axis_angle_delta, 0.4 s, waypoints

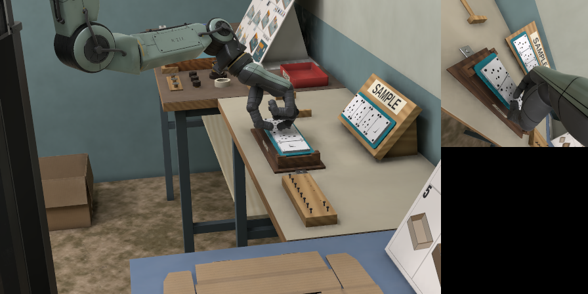R 482 211 46, 10 -42 -90, 97 23 -1, 0, tips 22 43 129, 24 70 131, 8 52 89, -14 48 79. Base. Camera 528 -1388 619, -10 93 -36, 99 9 -4

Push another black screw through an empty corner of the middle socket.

position: -0.5 -0.2 1.0; thumb: 0.0 0.0 0.0; index: 0.0 0.0 0.0; middle: 0.0 0.0 0.1; ring: 0.0 0.0 0.1
base: 0.0 0.0 0.0
